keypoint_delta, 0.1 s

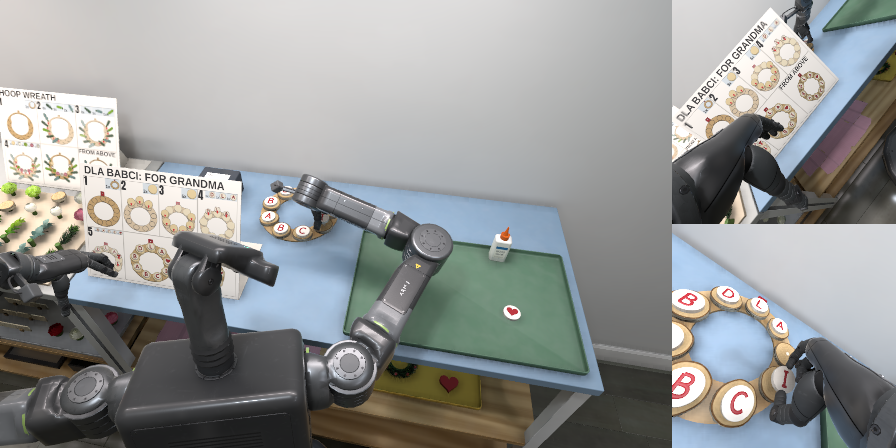R -45 846 856, 0 100 0, 35 0 94, 22, tips 16 22 106, 17 71 108, 6 45 63, -10 43 56, -22 42 51. L -538 735 531, 3 100 3, -52 4 -86, 96, tips 15 12 123, 21 -106 124, 4 -106 125, -13 -107 122, -28 -104 102. Base. Camera 880, -1 71 70, 100 1 0

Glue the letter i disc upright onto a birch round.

R501512500505500515495500486t500505499i501494498m500499500r500499500l500500500 L500500500500500500500500500
